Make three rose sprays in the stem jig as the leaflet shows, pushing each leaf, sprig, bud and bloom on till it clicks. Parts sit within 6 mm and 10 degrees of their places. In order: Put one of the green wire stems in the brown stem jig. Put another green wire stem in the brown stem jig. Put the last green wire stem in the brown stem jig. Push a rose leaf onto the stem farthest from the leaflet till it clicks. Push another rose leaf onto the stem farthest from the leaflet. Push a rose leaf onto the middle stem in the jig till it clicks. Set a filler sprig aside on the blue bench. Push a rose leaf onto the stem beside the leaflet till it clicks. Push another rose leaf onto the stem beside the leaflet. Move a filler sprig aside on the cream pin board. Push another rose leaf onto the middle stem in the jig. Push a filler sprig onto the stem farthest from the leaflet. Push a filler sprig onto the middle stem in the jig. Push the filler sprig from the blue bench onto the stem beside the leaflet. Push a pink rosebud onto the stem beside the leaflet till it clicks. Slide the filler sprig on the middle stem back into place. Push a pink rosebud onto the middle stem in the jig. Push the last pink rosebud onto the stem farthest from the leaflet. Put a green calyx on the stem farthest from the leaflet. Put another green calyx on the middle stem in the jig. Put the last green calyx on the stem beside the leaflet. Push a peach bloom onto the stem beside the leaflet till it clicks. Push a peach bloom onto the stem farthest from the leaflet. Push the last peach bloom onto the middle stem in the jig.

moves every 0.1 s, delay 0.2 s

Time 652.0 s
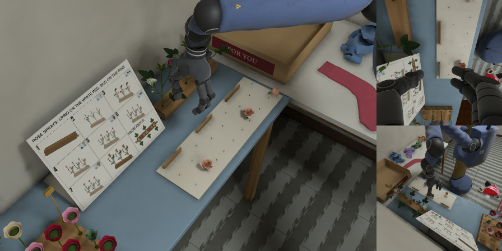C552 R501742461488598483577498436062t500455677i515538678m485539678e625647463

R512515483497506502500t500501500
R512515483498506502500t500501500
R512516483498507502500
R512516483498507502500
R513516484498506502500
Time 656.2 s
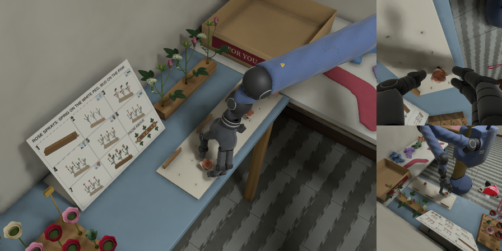C552 R517782432468593481547498412058t500459677i515539678m485539678e646675479

R500498499t500512500i500488500m500488500
Rt500501500i500499500m500499500
Rt500502499i500499499m500498499
Rt500502499i500500499
Rt500505499i500497499m500496499
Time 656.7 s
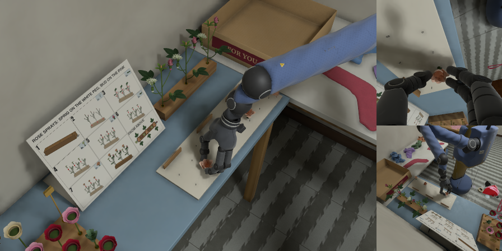C552 R517782433468593481547498412032t500472676i515526677m485526678e646675479

Ri500497500
hold
hold
hold
hold
hold
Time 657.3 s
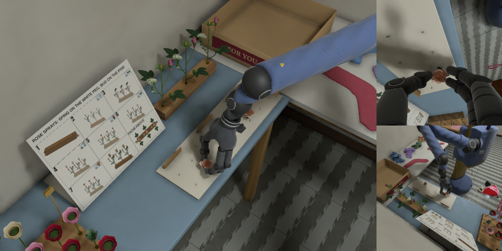C552 R517782433468593481547498412029t500474676i515525678m485526678e646675479

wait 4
R500497499
R500496499
R501493500
R501490500
R501486500
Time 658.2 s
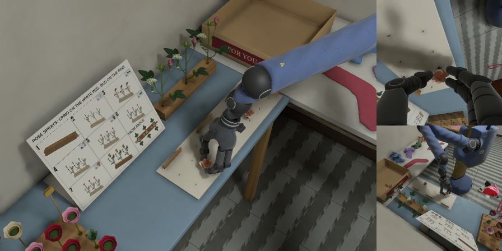C552 R516781433468593481547498412029t500474676i515525678m485525678e647675479

R501485499
R500486499
R500490499
hold
hold
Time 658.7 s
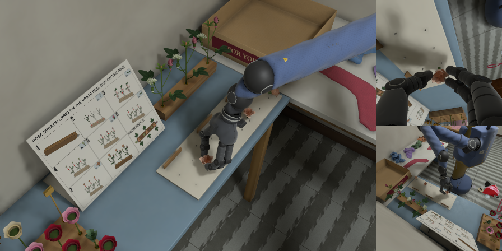C552 R516775433468593481547498412028t500474676i515524678m485525678e648673478

hold
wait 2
R497491505500502500500
R493482511500505500500
R488472520500508499500
R484464526500510499500
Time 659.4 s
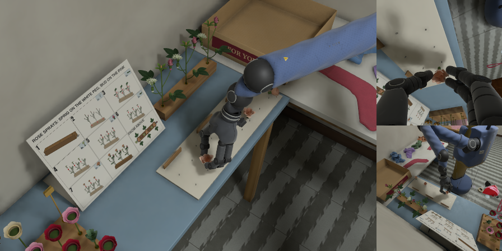C552 R515773434468593481545497411028t500474676i515524678m485525678e648672478

R482460529500512499500e491494498
R482460529500512499500
R482461529500511499500
R482460530500512499500
R481460530500512500500
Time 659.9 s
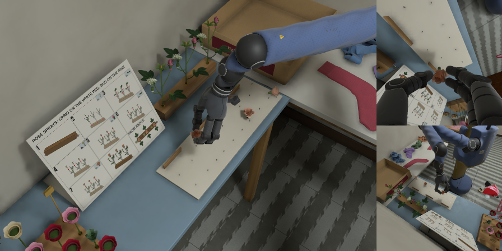C552 R506754449466593487527496404028t500474676i515524678m485525678e643667476

R480461532500512500500
R480462533500512499500
R480463534500513499500
R479465535500513500500
R478468536500512500500i500498499m500498500
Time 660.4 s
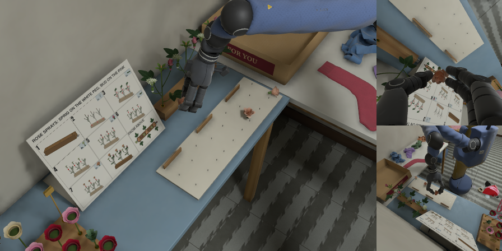C552 R495734466466594492506494400028t500474676i515524678m485525678e634659472

R478473537500512500500
R477478538500512500500
R477484539501512500500
R478490538501511500500
R483495531501509501500e472492490
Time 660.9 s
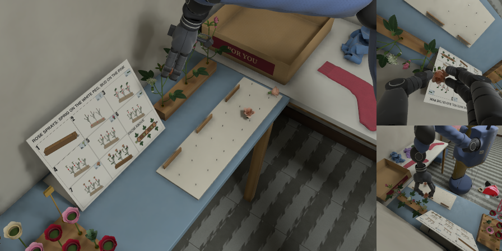C552 R481720488467594499482492402027t500474676i515523677m485525678e618652465

R489498521501506501500e481490489
R496498510e489494494
hold
hold
R501499499
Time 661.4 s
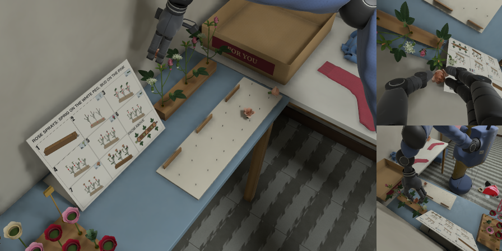C552 R475719498467594502473493404027t500474676i515523677m485525678e610647461

hold
hold
hold
hold
hold
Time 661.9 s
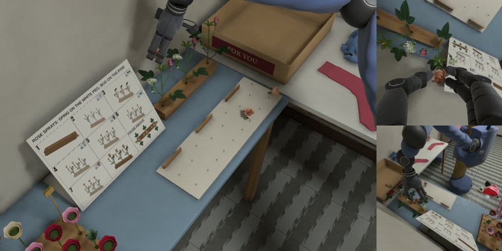C552 R475719497466594503473493404027t500474676i515523677m485525678e611648461

hold
R502498499
hold
R502497499
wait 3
R504500498501500501500
R507502497501500502500
R508503497502500502500
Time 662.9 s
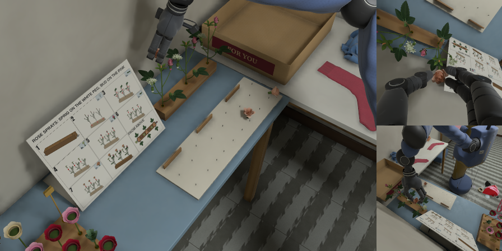C552 R475719497466594503473493404027t500474676i515523677m485525678e612648461

R508503497502500502500
R505503497
R503504498
R501505499
R501504499
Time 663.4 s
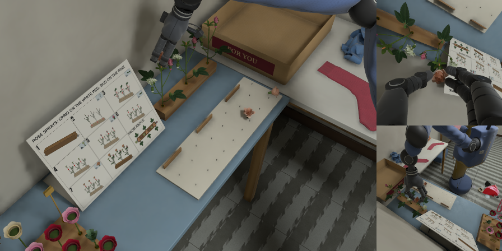C552 R478722496463593505473495404027t500474676i515523677m485525678e617650464

R502502499
R502502499
R502501500
R501501500
R501499499i500499500m500498499
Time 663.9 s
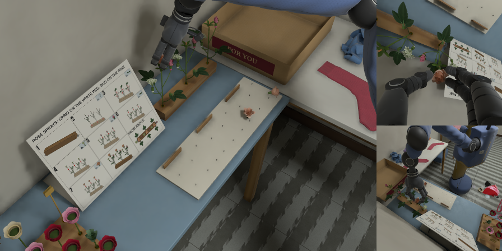C552 R478725496463593505473495404027t500474676i515523677m485525678e617652465

hold
hold
hold
Rm500498500
hold
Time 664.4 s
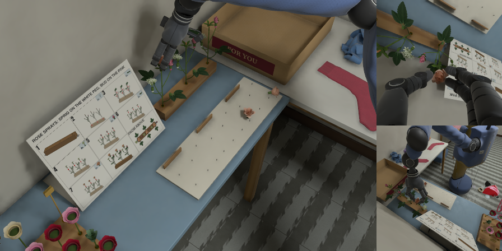C552 R478725496463593505473495404027t500474676i515523677m485524678e617652465

hold
R502500499i500498500
R502502499500500501500
R503503500499500503500t500503499m500497499
R503502501497500504500
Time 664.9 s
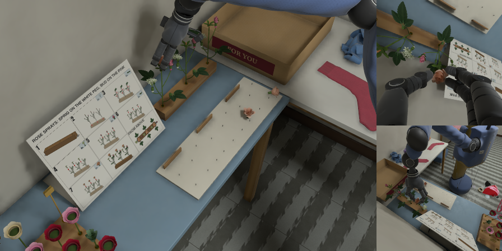C552 R478725496463593505473495404027t500474676i515523677m485524678e618652466

R501501501497500500500
R499500500498500495500t500503500i500498499m500496499
R498500498502500493500i500497499
R499501497505500495500
R501501496506500500500t500503499m500496499
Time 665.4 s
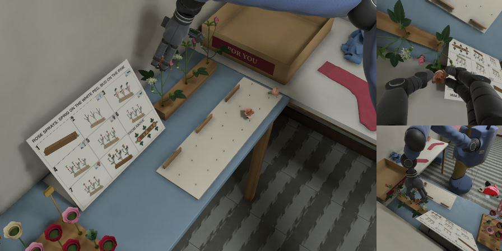C552 R478726497464593502473492404025t500476676i515522677m485524678e615652465

R504499497505500504500t500503499m500496499
R504497499501500504500t500503499
R502497501497500502500
hold
R501499500498500500500
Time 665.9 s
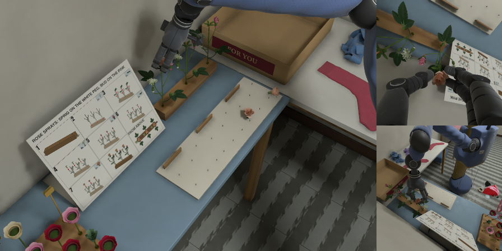C552 R478727496463593507473496404023t500476676i515521677m485523677e618653466

hold
hold
hold
hold
R501497499
